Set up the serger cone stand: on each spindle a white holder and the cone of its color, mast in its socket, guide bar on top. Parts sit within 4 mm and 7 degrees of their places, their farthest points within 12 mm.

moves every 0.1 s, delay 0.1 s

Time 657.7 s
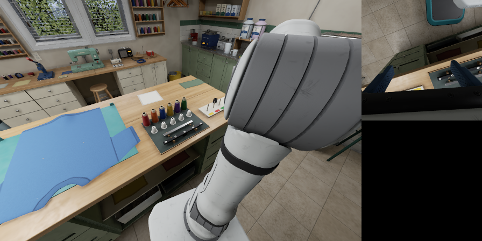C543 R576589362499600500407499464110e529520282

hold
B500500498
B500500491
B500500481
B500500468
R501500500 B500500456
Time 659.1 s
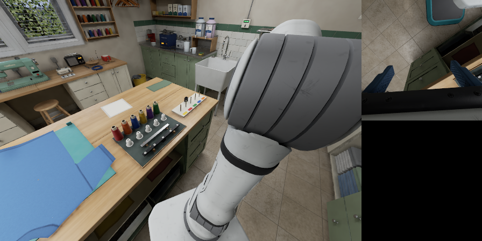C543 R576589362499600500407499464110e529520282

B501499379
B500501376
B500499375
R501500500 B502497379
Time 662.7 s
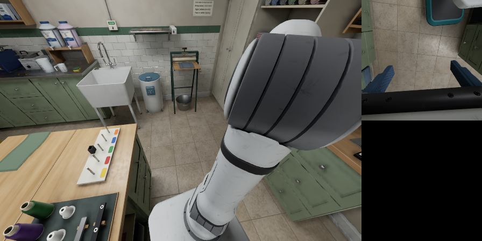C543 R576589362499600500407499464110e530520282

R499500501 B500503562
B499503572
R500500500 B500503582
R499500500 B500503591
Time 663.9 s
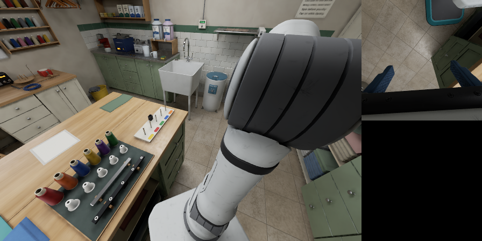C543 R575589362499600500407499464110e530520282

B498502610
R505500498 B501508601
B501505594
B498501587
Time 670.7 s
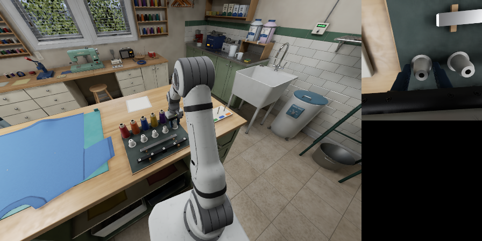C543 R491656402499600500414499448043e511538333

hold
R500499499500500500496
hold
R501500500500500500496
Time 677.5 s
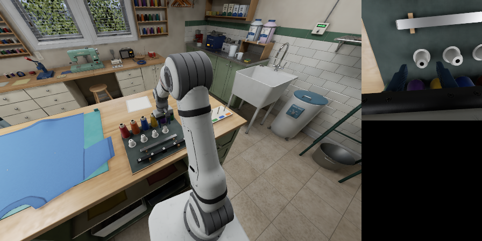C543 R475646393499600500414499448055e507533323

R500526500
R500522500
R501514499
hold
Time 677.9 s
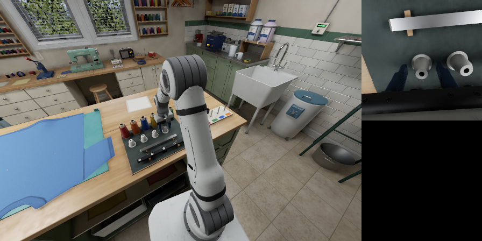C543 R475656392499600499414499448055e505536328

R500500500
hold
hold
hold
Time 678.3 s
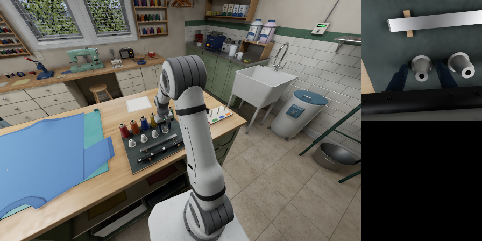C543 R475656392499600500414499448055e504537328

R500500500500500499496
hold
R500500500500500500500
R500500500500500500496
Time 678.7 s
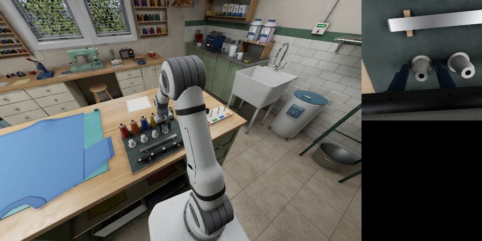C543 R475656392500600500414500448051e504537328

hold
R500500500500500500496
hold
R501499500500500500496
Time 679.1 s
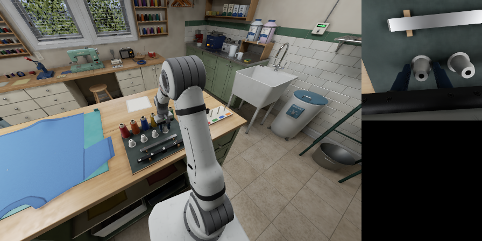C543 R475656392500600500414500448043e504537328

hold
R500500500500500500496
hold
R500500500500500500496
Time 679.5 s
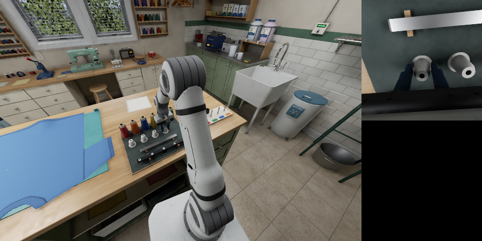C543 R475656392500600500414500448035e504537328

hold
R500499499500500500496
hold
R500500500500500500496
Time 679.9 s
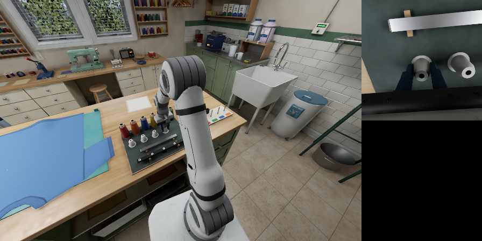C543 R475656392500600500414500448030e504537328

R501496501
R502488501
R510478503
R521471508
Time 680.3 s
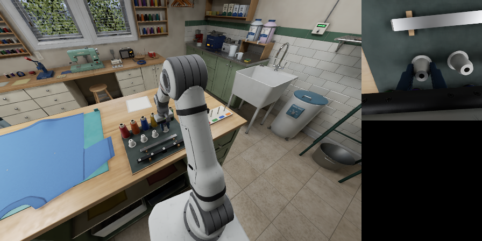C543 R476653393500600500414500448030e505536327

R532471513
R540475516
R545481517500500500500
R547485518
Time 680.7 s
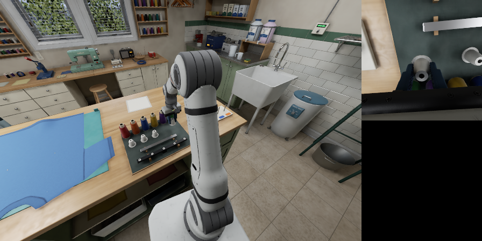C543 R490642399500600499414499448030e512533324

R547487518
R547489519
R548490519
R548490519
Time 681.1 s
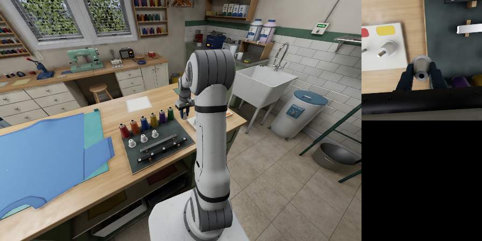C543 R510636407499600500414499448030e520532326

R548491518
R548491518
R547492518
R544495517
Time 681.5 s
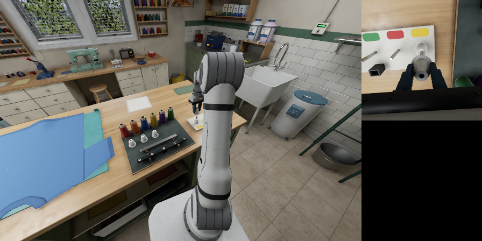C543 R531632415499600500414499448030e528535330

R536499514
R524504510
R513505505
hold
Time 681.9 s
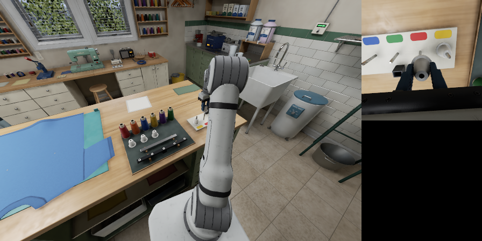C543 R544633420499600500414499448030e534538335

R501501500
hold
hold
R500507500
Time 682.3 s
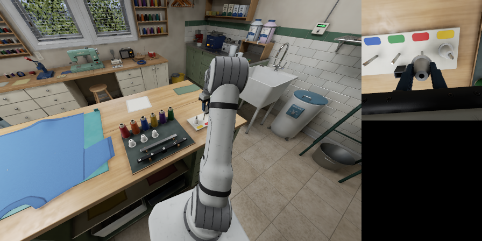C543 R544633421500600500414500448030e534539335

R499513499
R499516499
R500514500
R500518500
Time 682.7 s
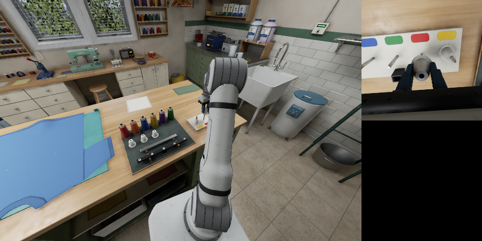C543 R544639420500600500414500448030e534540337

R500524500
R500529500
R500529500
R500524499
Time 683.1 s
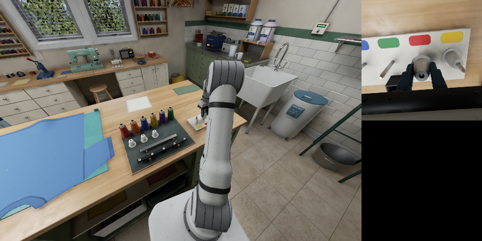C543 R544649421500600500414500448030e535542341

R500516500
R500507500
hold
hold
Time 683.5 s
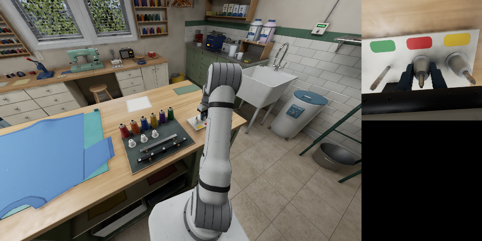C543 R544655421500600500414500448030e535545344

R500500500500500500525
hold
hold
hold
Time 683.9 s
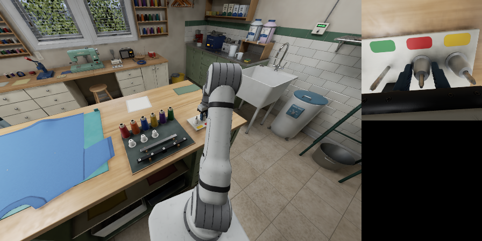C543 R544655420500600500414500448042e535545343

hold
hold
R500495500
R500486500
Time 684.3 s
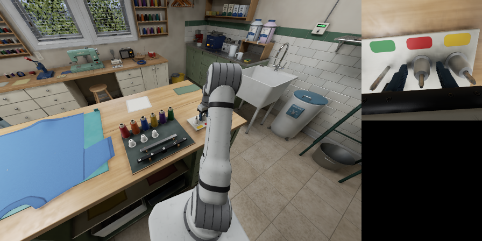C543 R544655420500600500414500448055e535545343

R499472499
R497459498
R489455495
R477460490
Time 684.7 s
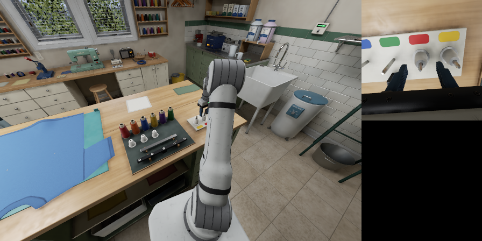C543 R543642420500600500414500448055e534541339

R465473485
R456488481
R450500479
R449506478
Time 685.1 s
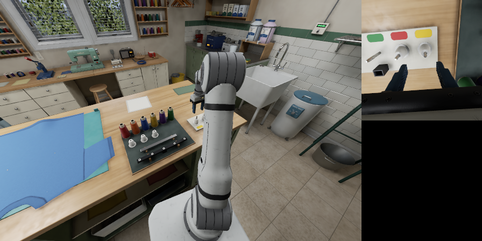C543 R528632413500600500414500448055e528535330

R449507478
R449507478
R449507479
R449507478
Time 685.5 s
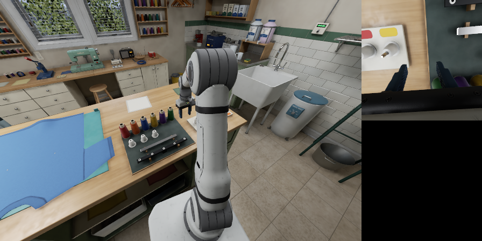C543 R506635404500600500414500448055e520532324

R449507478
R449506478
R450506479
R450507479
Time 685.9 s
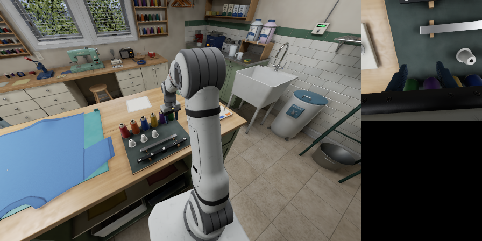C543 R484638394500600500414500448055e513531320

R451509479
R453510480
R461511483
R474512489
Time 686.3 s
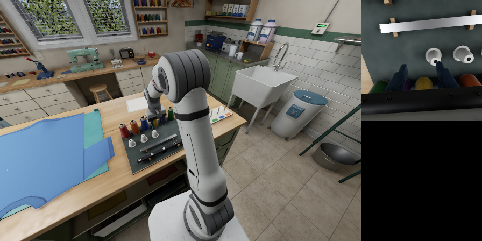C543 R464642385500600500414500448055e504532318

R487510494
R496505498
hold
hold
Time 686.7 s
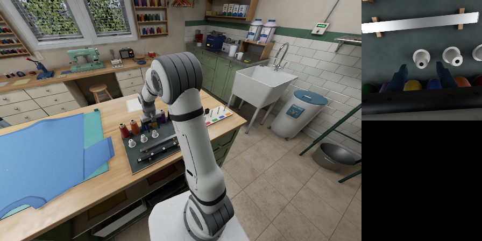C543 R459646383500600499414500448055e500533319

R501510500
R501521500500500501500
R501526500
R500523501
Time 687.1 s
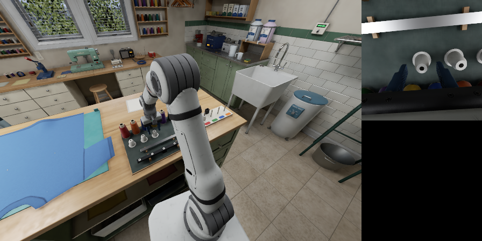C543 R459651383499600499414499448055e499534321

R500514500
hold
hold
hold
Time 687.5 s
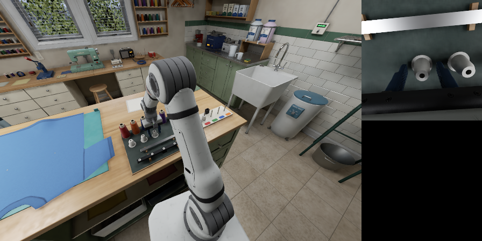C543 R459656383499600499414499448055e498536324

R500500500500500500496
hold
hold
hold
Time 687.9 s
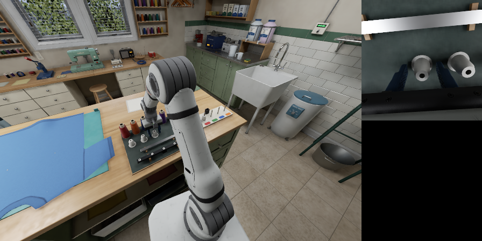C543 R459656383499600499414499448051e498536324

R500499500500500500496
hold
R500500500500500500496
hold
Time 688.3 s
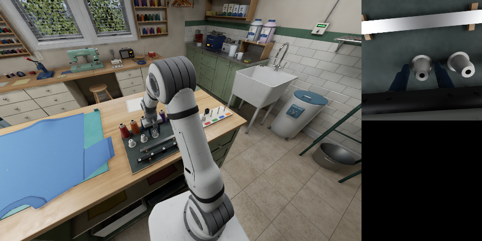C543 R459656383499600499414499448044e498536324

R500500500500500500496
hold
R500499500500500500496
hold
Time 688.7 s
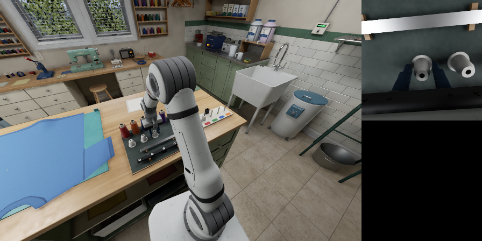C543 R459656383499600499414499448036e498536324

R500500500500500500496
hold
R500500499500500500496
hold
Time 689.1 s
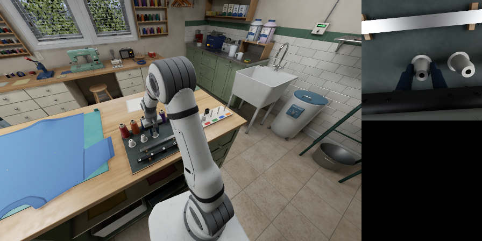C543 R459656383499600499414499448031e498536324

R501498500500500500496
R503490502
R507481504
R520473509
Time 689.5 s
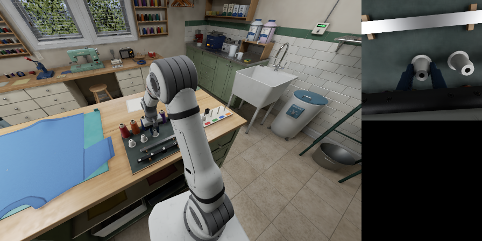C543 R460654383499600499414499448030e498536323

R533471514
R544475519
R549481522
R551486523
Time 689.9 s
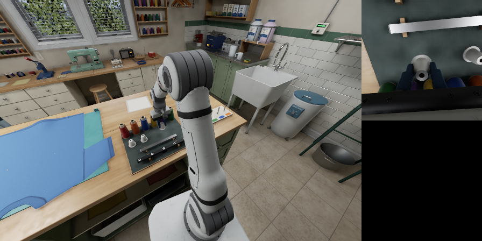C543 R475643390499600499414498448030e506532320

R552490523
R552492523
R552493524
R552493524501500499500
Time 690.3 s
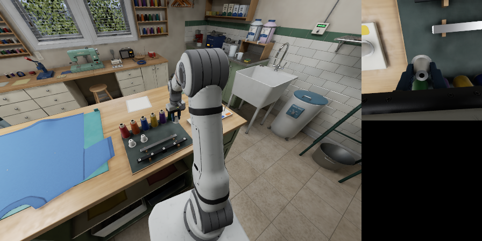C543 R496638400498600499414498448030e515531323

R552493523
R552493523
R552492524
R553493524
